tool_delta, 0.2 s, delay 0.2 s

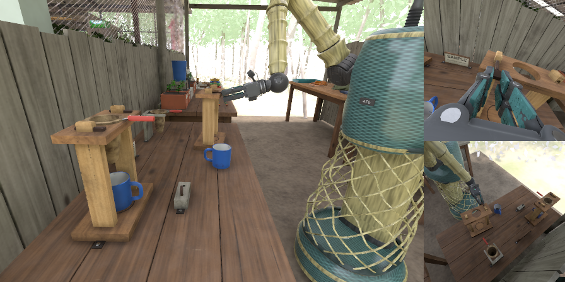R 71 155 989, -95 27 13, 13 -2 99, 15. Base. Camera 1187, 1 36 93, 100 -2 0

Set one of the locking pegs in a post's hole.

R501500505500501500493 B500500500
